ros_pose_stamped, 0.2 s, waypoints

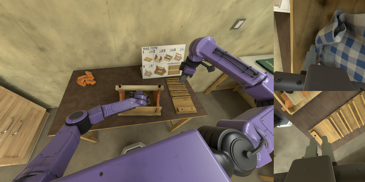R 401 -403 290, 0 0 -100, 76 -65 0, 14. L 522 -168 53, 66 -21 -72, -69 21 -69, 18. Base. Head -17 55. Camera 119 -22 712, 55 -17 -82, -30 -95 0
right_pose: {position: {x: 0.4005, y: -0.4029, z: 0.2901}, orientation: {x: 0.908, y: 0.420, z: 0.001, w: 0.002}}
right_gripper: {position: 0.0144}
left_pose: {position: {x: 0.5221, y: -0.1677, z: 0.0530}, orientation: {x: -0.550, y: 0.747, z: -0.301, w: 0.221}}
left_gripper: {position: 0.0177}
base: {forward: 0.0000, left: 0.0000, turn_left: 0.000}
head: {pan: -0.305, tilt: 0.955}

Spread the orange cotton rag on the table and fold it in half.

right_pose: {position: {x: 0.4005, y: -0.4028, z: 0.2901}, orientation: {x: 0.908, y: 0.419, z: 0.001, w: 0.002}}
left_pose: {position: {x: 0.5267, y: -0.1694, z: 0.0645}, orientation: {x: -0.536, y: 0.730, z: -0.342, w: 0.251}}
base: {forward: -0.0002, left: 0.0000, turn_left: 0.000}
head: {pan: -0.304, tilt: 0.955}
